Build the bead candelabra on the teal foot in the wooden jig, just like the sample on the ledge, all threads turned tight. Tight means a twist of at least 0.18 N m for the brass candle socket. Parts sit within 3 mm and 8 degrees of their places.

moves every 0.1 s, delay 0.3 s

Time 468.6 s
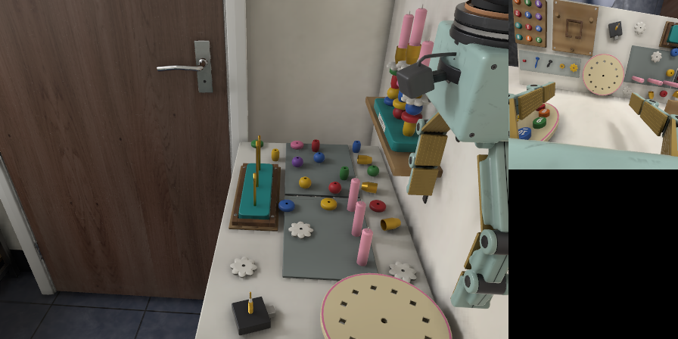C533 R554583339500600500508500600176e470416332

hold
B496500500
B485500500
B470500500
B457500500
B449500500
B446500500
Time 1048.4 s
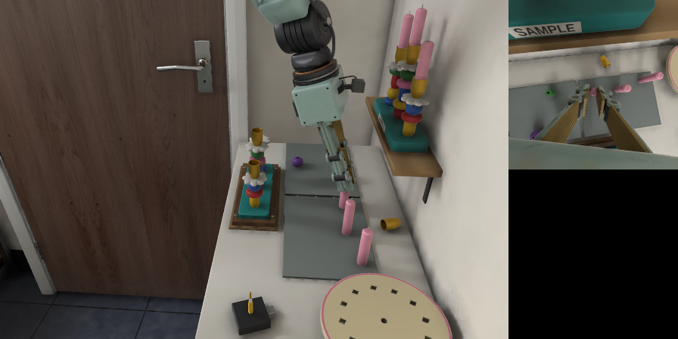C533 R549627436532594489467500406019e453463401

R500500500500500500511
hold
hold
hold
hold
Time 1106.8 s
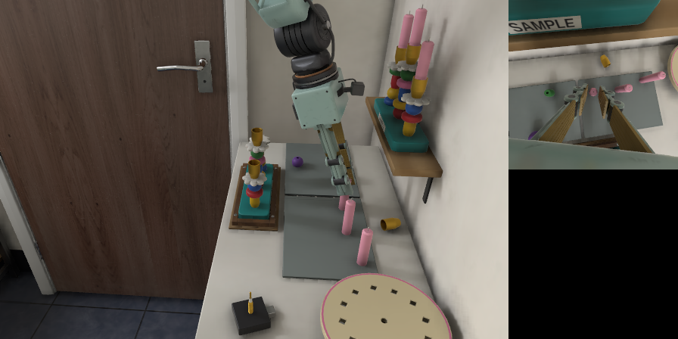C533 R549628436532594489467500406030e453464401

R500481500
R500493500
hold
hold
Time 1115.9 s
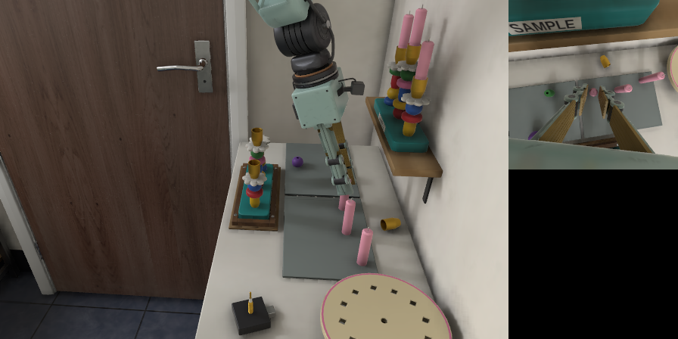C533 R550626436532594488467500406030e452462401

R500494500
hold
hold
hold
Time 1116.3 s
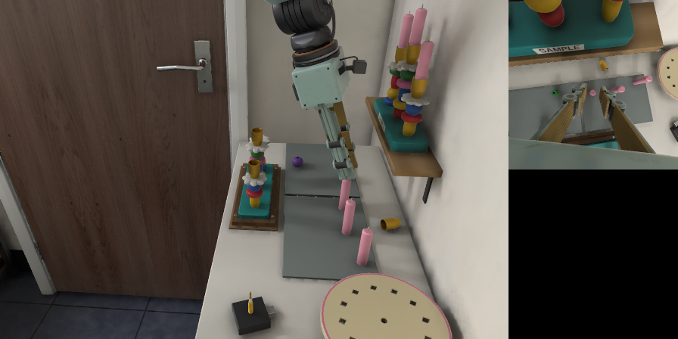C533 R549616436532594489467500406036e449456399

hold
hold
hold
R500515500
R500530500
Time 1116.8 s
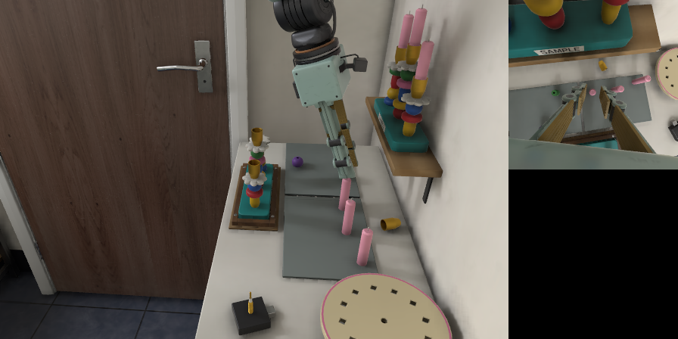C533 R549616436532594488467500406036e449456399

R501533500
R500522500
R500509500
hold
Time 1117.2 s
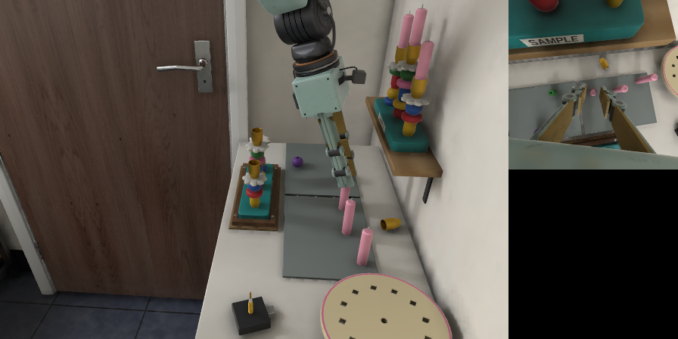C533 R549626436532594488467499406036e452462401

R500501500
R500500500501500500478
hold
hold
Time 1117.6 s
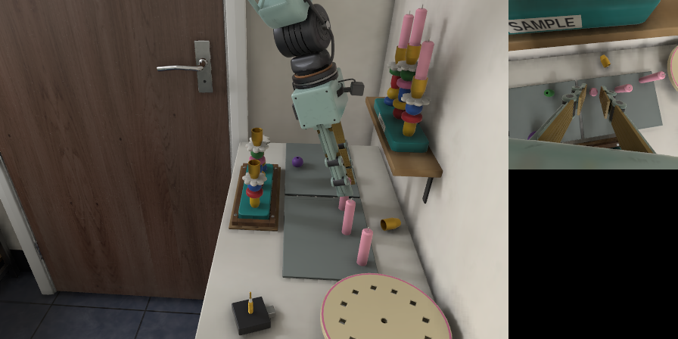C533 R549628436532594488467500406036e453464401

hold
hold
hold
hold
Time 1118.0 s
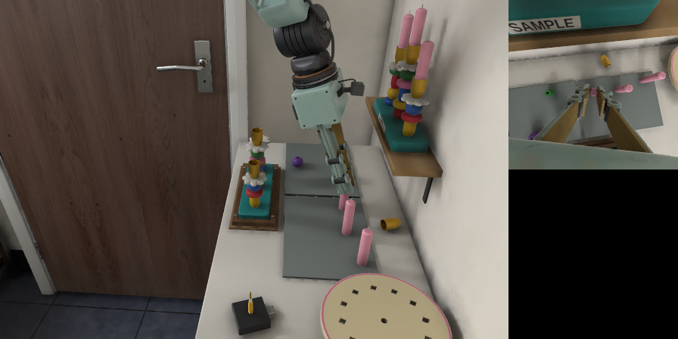C533 R549628436532594489467500406019e453464401

R500500500500500500493
R500500500499500500504
hold
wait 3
R500491500
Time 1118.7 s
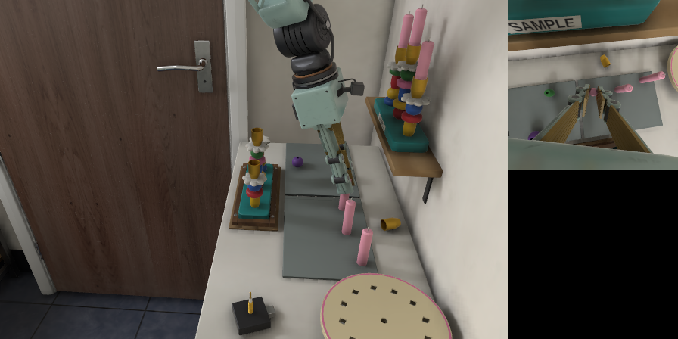C533 R549628436532594488467500406018e453464402

R500484500
R499490500
R500504501
R501512500
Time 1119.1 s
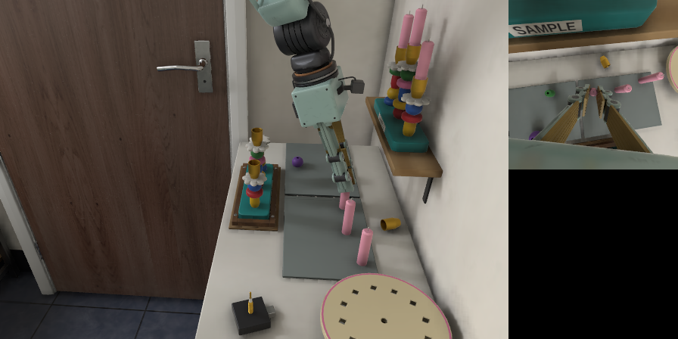C533 R549624436533594488467500406018e452462401

R500510500
R500506500
R500502500501500500500
hold
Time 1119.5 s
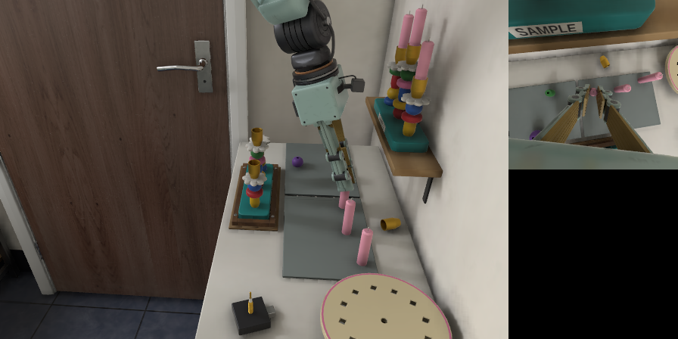C533 R549627436532594488467499406018e452464401

R500500500
hold
hold
R500500500500500500511
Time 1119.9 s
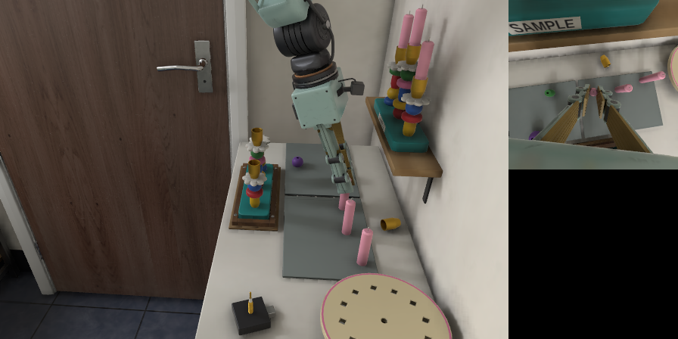C533 R549628436532594489467500406018e453464401

hold
hold
hold
hold
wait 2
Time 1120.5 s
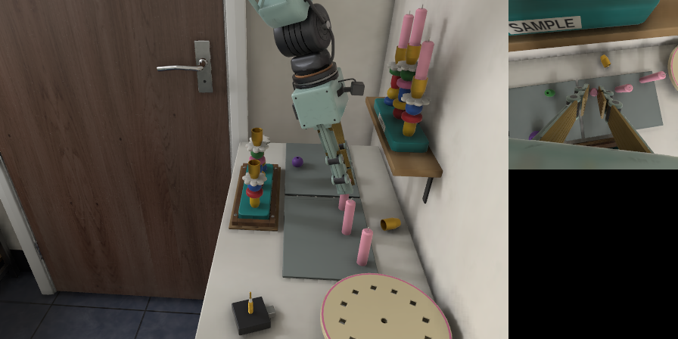C533 R549628436532594489467500406030e453464401

hold
hold
hold
hold
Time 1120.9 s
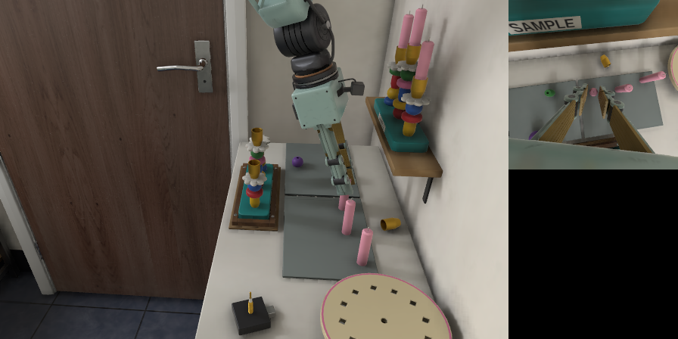C533 R549628436532594489467500406030e453464401

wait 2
R500483500
R500468500500500500506
R499467500
R500481500
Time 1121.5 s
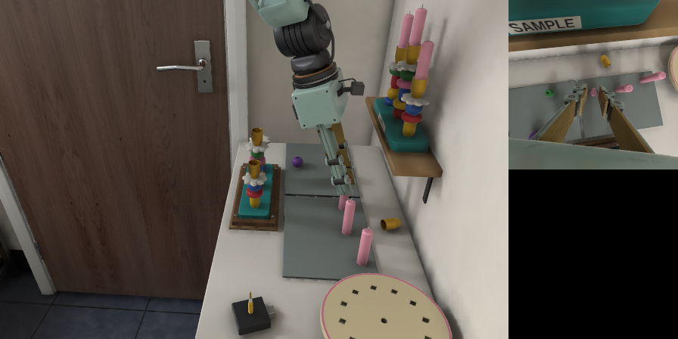C533 R550626436532594489467500406030e452462401

R500493500
hold
hold
hold
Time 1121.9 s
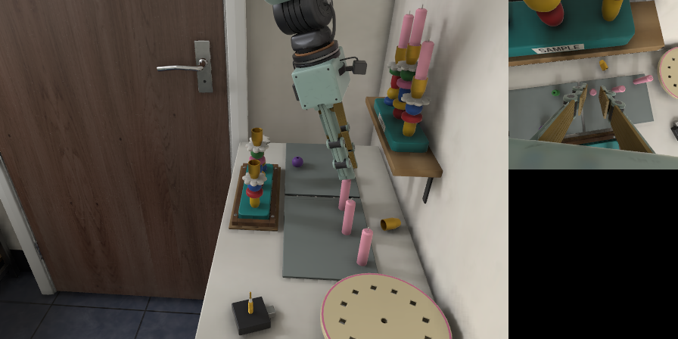C533 R549616436532594489467500406036e449456399

hold
hold
R500515500
R500530500
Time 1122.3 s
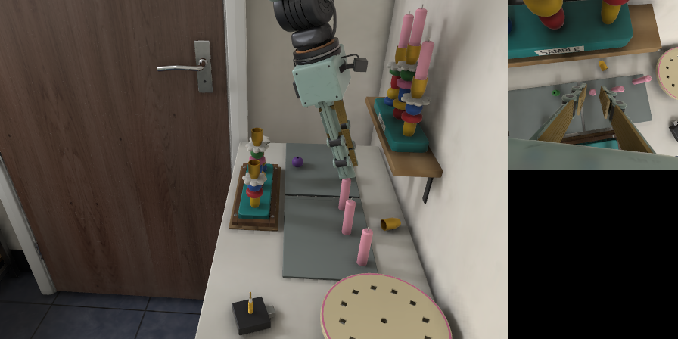C533 R549616436532594489467500406036e449456399

R501533500
R500522499
R500510500
hold
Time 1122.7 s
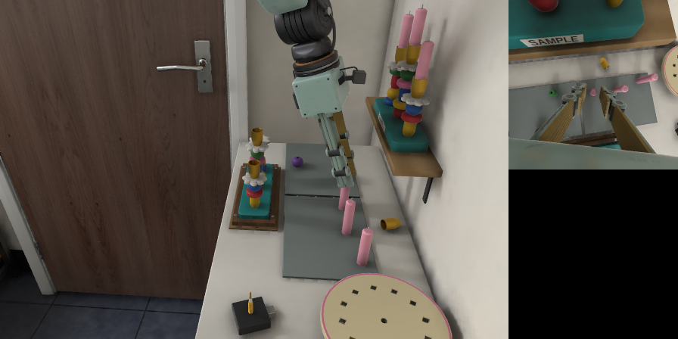C533 R549626436532594489467500406036e452462401

hold
R499499500500500500478
hold
hold
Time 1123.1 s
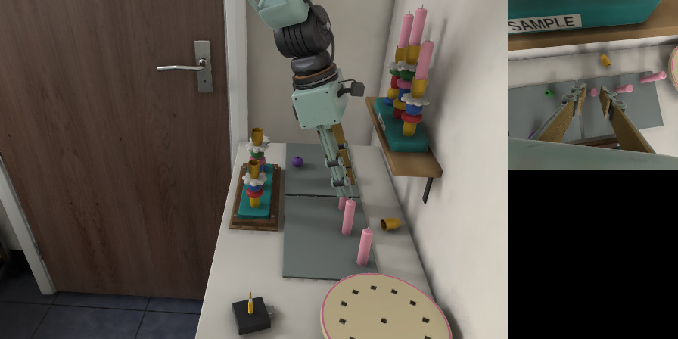C533 R549628436532594489467500406036e453464401

hold
hold
hold
hold
hold
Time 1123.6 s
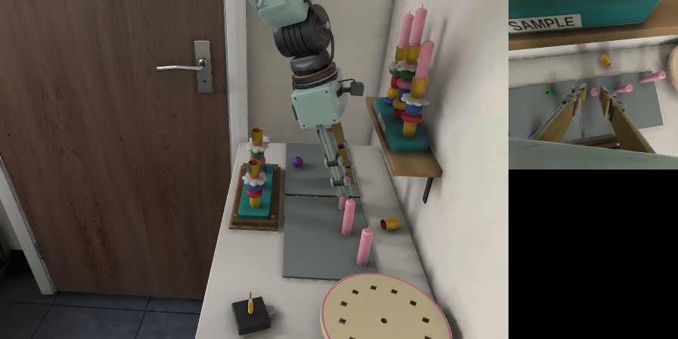C533 R549628436532594489467500406031e453464401

hold
R500500500500500500493
R500500500500500500504
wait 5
R500491500
R500484500
R500490500
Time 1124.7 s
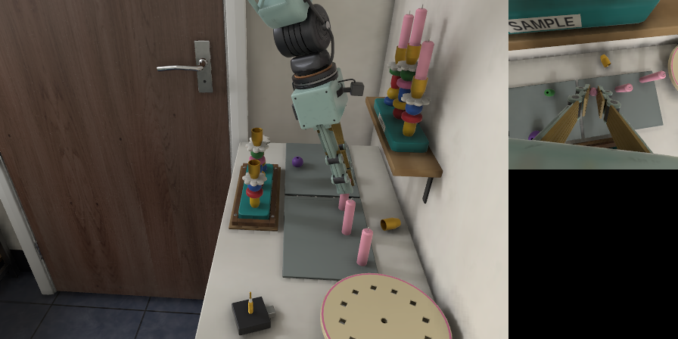C533 R549628436532594489467500406018e453464401

R501504500
R501512500
R500510500
R500506500
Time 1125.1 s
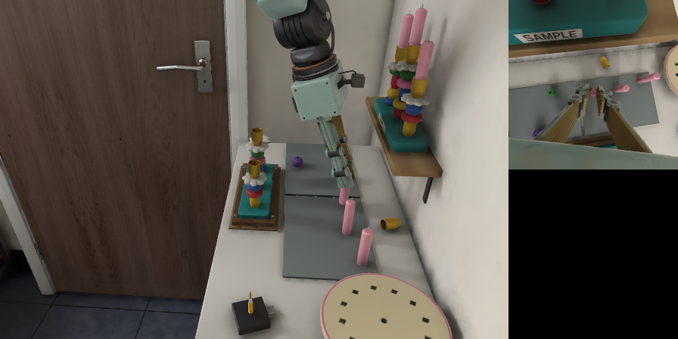C533 R549625436532594489467500406018e452462401

hold
hold
hold
R500500500500500500511
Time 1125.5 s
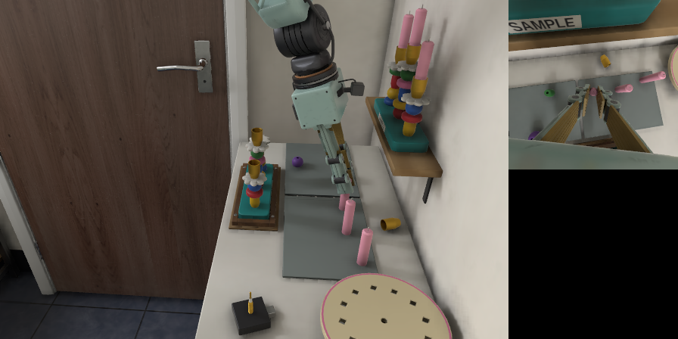C533 R549628436532594489467500406018e453464401

hold
hold
hold
hold
hold
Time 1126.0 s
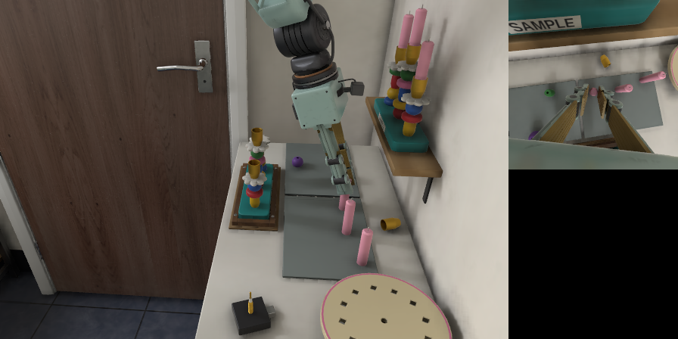C533 R549628436532594489467500406030e453464401

hold
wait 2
R500483500
R500468500500500500506
R499467500
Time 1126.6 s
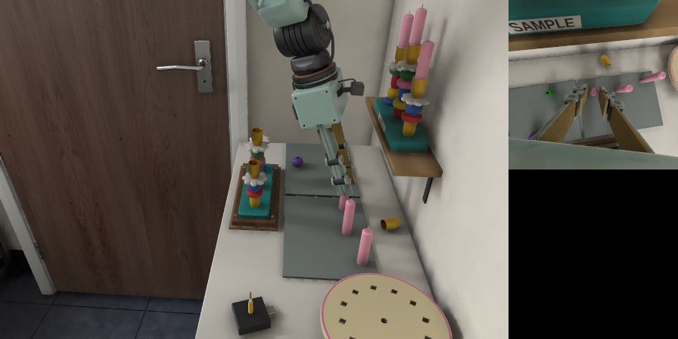C533 R549628436532594489467500406030e453464401

R500481500
R500493500
hold
hold
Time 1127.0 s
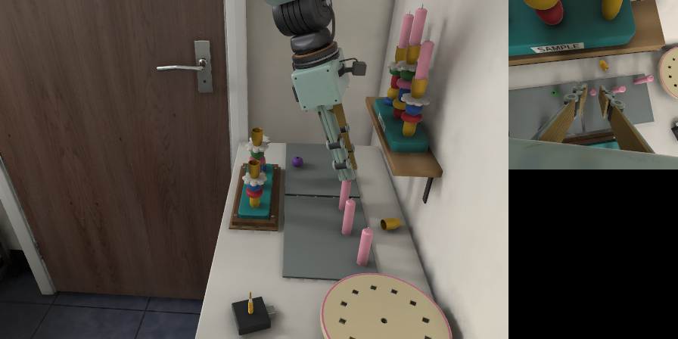C533 R549617436532594489467500406036e449457399

hold
hold
hold
R501515500
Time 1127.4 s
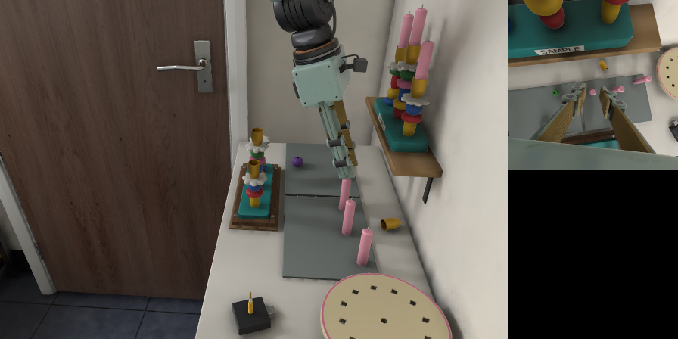C533 R549616436532594489467500406036e449456399

R501529499
R501533499
R500522500
R500510501
hold
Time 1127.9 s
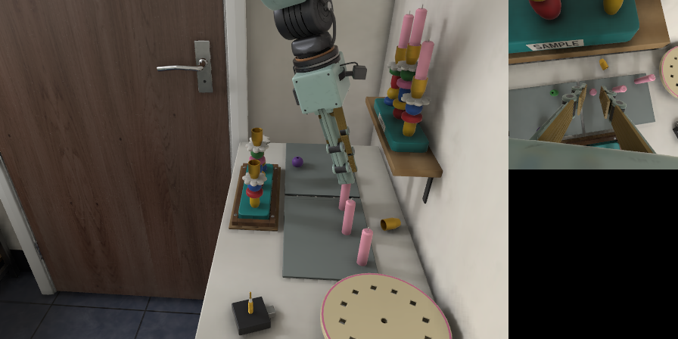C533 R550625436532594488467500406036e452462401

hold
R500499500500500500478
hold
hold
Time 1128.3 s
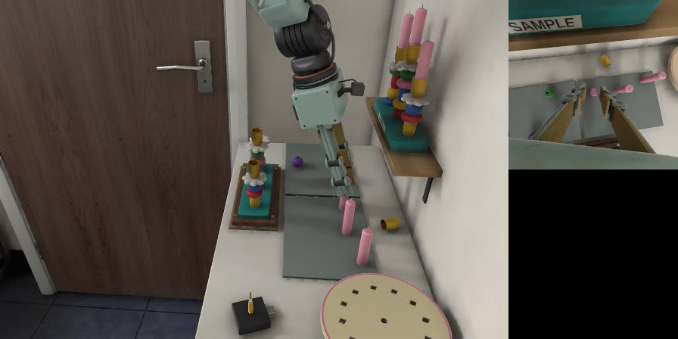C533 R550628436532594489467500406036e453464401

hold
hold
hold
hold
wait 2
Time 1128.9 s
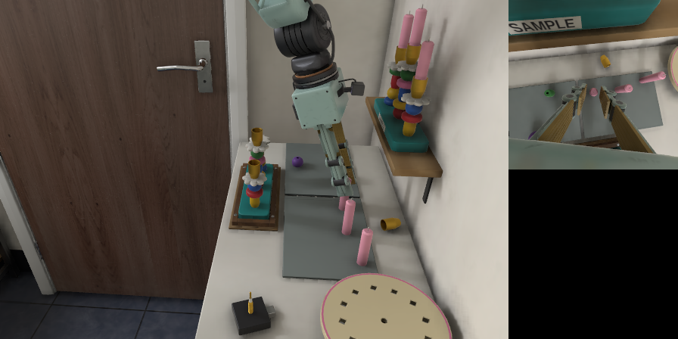C533 R550628436532594489467500406027e453464401

hold
R500491500500500500493
R500484500500500500504
R499490500
R500504500
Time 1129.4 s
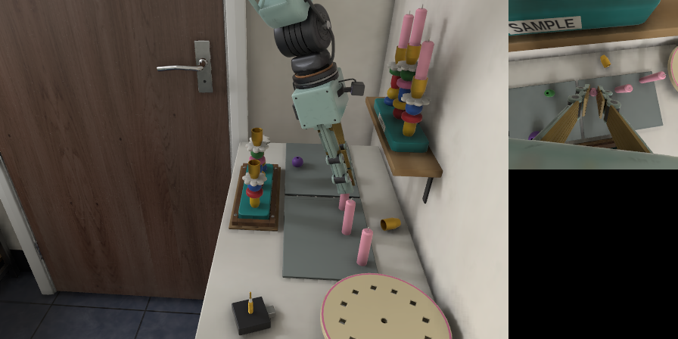C533 R550628436532594489467500406019e452463401

R501512500
R500510500
R500506500
hold
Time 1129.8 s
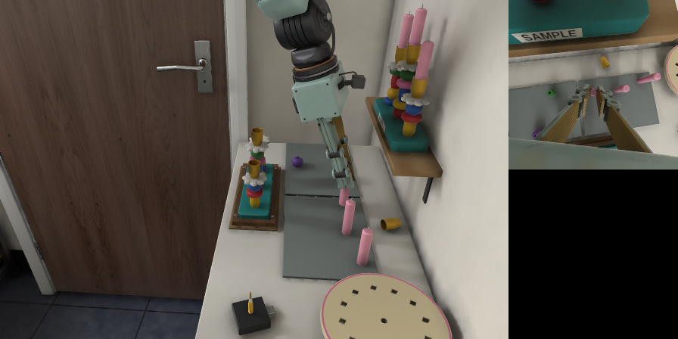C533 R549626436532594489467500406018e452463401

hold
hold
R500501500500500500511
hold
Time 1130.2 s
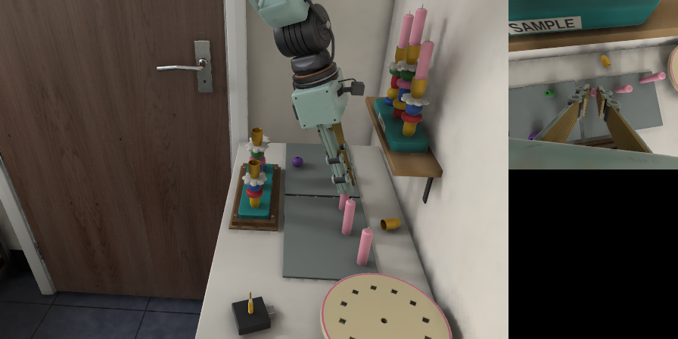C533 R550628436532594489467500406018e453464401

hold
hold
hold
hold
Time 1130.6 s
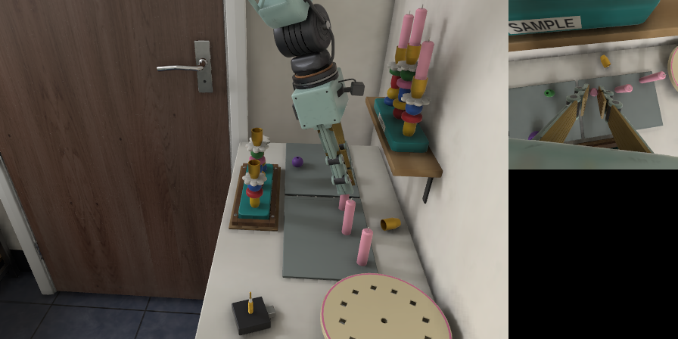C533 R550628436532594489467500406030e453464401

hold
hold
hold
hold
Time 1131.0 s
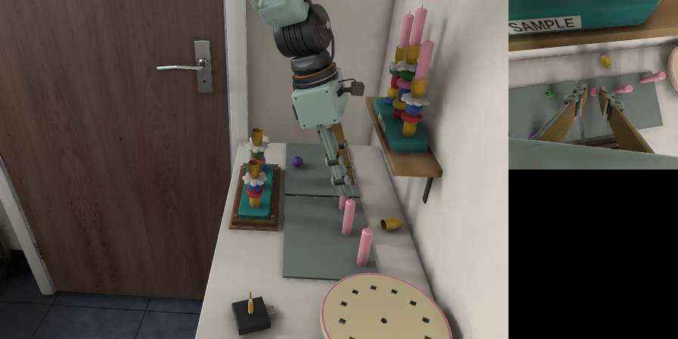C533 R550628436532594489467500406030e453464401

R500483500
R500467500500500500506
R499466500
R499481500
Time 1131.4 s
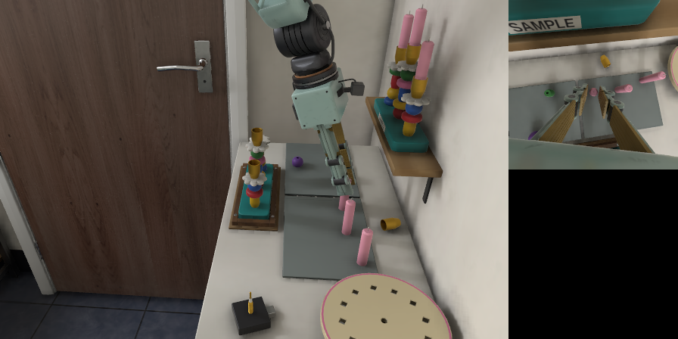C533 R550626436532594489467500406030e452462401

R500494500
hold
hold
R500500500
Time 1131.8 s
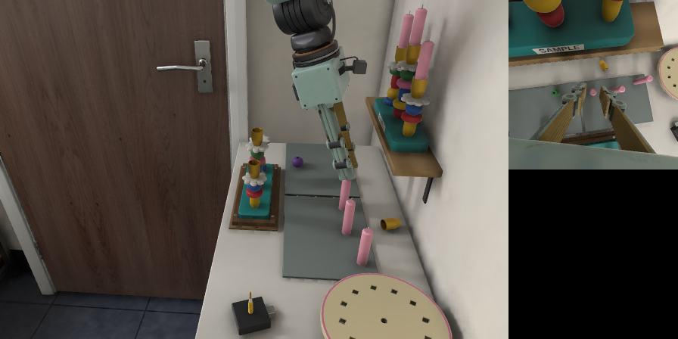C533 R549616436532594489467500406036e449456399

hold
hold
hold
R500516500
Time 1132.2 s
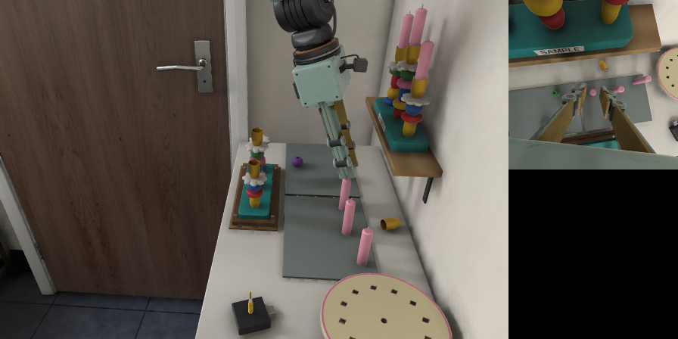C533 R549616436532594489467500406036e449456399

R500530500
R501533500
R500522499
R500510500
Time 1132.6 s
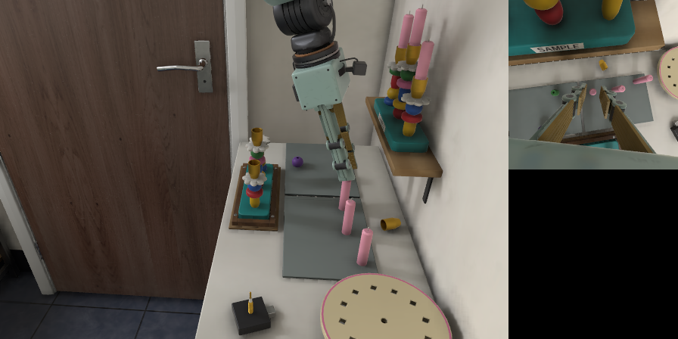C533 R549622436532594489467500406036e451460400

hold
hold
R500500500500500500478
hold
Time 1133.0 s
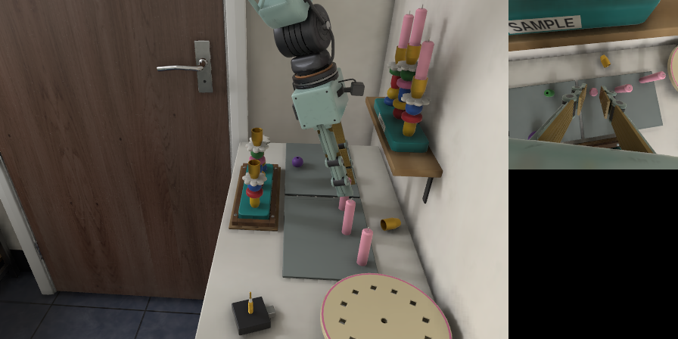C533 R549628436532594489467500406036e453464401

hold
hold
hold
hold
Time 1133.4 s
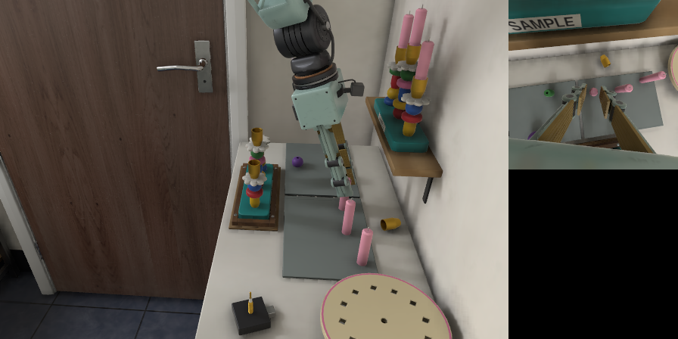C533 R549628436532594489467500406026e453464401

hold
R500500500500500500493
R500500500500500500504
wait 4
R500490500
R500484500
R499490500
R500505500
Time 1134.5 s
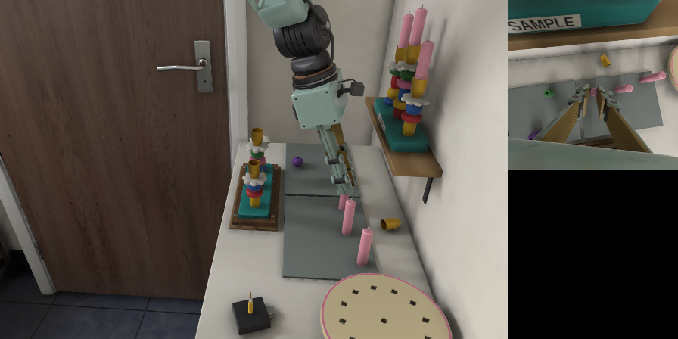C533 R549628436532594489467500406018e452463401

R501512500
R500510500
R500506500
hold
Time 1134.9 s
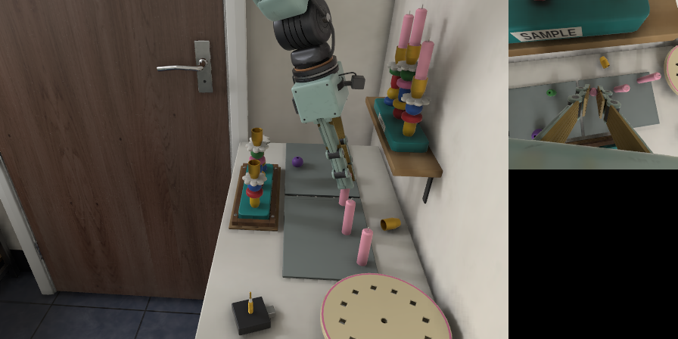C533 R549626436532594488467500406018e452463401

hold
hold
R500500500500500500511
hold
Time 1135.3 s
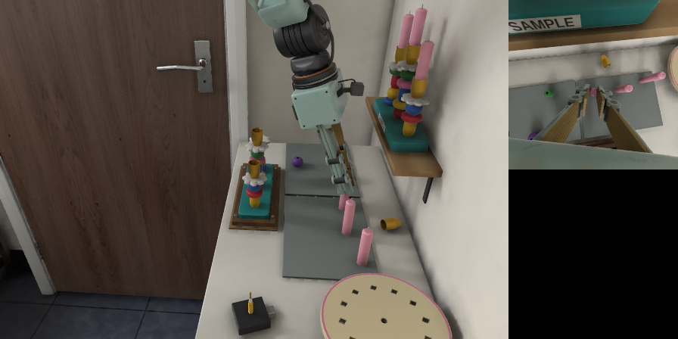C533 R549628436532594489467500406018e453464401

hold
hold
hold
hold
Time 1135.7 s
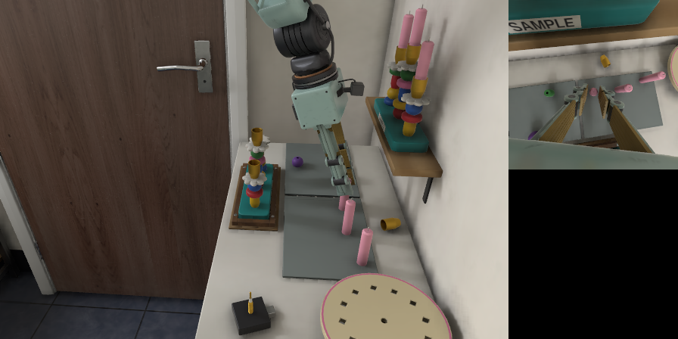C533 R549628436532594489467500406030e453464401

hold
hold
hold
hold
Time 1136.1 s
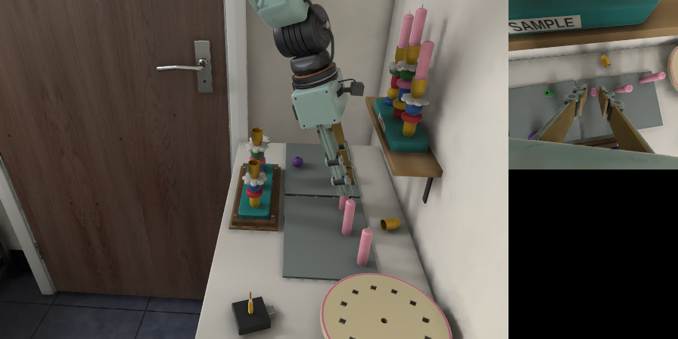C533 R549628436532594489467500406030e453464401

R500483500
R500468500500500500506
R499467500
R500480500
R500492500
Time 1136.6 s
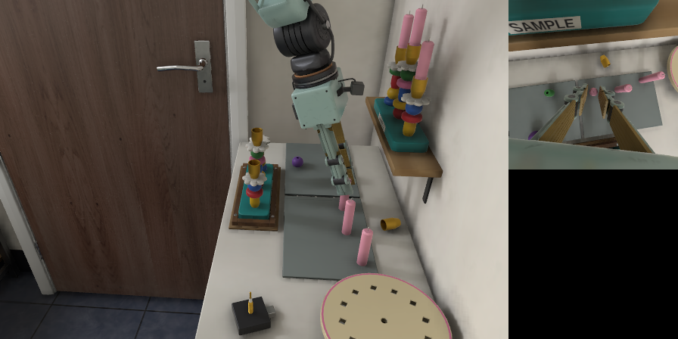C533 R550624436533594489467500406030e450459400

hold
hold
hold
hold
